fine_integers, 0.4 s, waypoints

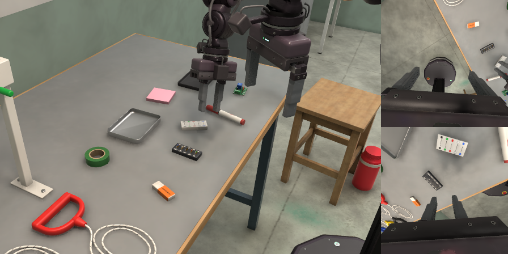R 475 -302 123, 20 27 -94, -98 2 -21, 33. L 511 -32 309, 0 0 -100, 0 -100 0, 110. Camera 929 469 655, -38 -74 -56, -90 44 4
47471,-30173,12270,-19927,19704,596,3284,51120,-3209,30861,-31387,20,22,11000

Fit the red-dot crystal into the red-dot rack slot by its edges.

51783,-27814,7926,-25627,16739,315,3284,51120,-3044,30856,-31405,12,20,11000
